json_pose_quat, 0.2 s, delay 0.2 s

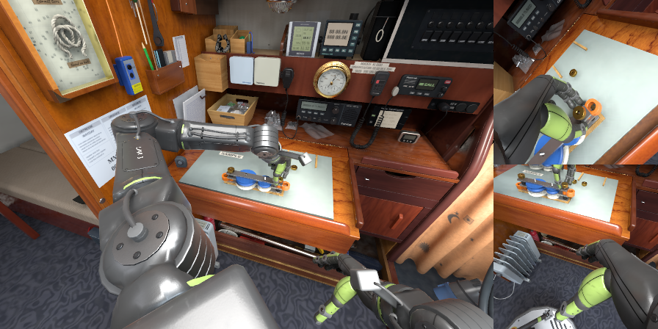R 281 141 64, -42 30 -86, 73 67 -12, 96, tips 15 -12 123, 21 106 124, 4 106 125, -13 107 122, -28 104 102. L 411 445 74, -1 0 -100, -89 -46 1, 31, tips 15 -24 125, 24 -70 126, 6 -70 125, -10 -40 67, -22 -39 60. Base. Head 59 38. Camera 64 77 526, 40 67 -62, 86 -51 0
{"right": {"position": [0.281, 0.141, 0.064], "rotation": [0.262, -0.402, -0.876, -0.051], "gripper": 0.096, "thumb": [0.015, -0.012, 0.123], "index": [0.021, 0.106, 0.124], "middle": [0.004, 0.106, 0.125], "ring": [-0.013, 0.107, 0.122], "little": [-0.028, 0.104, 0.102]}, "left": {"position": [0.411, 0.445, 0.074], "rotation": [0.001, 0.854, -0.520, -0.003], "gripper": 0.031, "thumb": [0.015, -0.024, 0.125], "index": [0.024, -0.070, 0.126], "middle": [0.006, -0.070, 0.125], "ring": [-0.010, -0.040, 0.067], "little": [-0.022, -0.039, 0.060]}, "base": [0.000, 0.000, 0.000], "head": [1.037, 0.672]}

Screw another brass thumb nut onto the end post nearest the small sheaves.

{"right": {"position": [0.282, 0.141, 0.063], "rotation": [0.263, -0.402, -0.875, -0.051]}, "left": {"position": [0.412, 0.444, 0.072], "rotation": [0.000, 0.988, -0.152, -0.003], "gripper": 0.020, "thumb": [0.015, -0.028, 0.125], "index": [0.024, -0.063, 0.126], "middle": [0.006, -0.066, 0.125], "little": [-0.021, -0.039, 0.060]}}
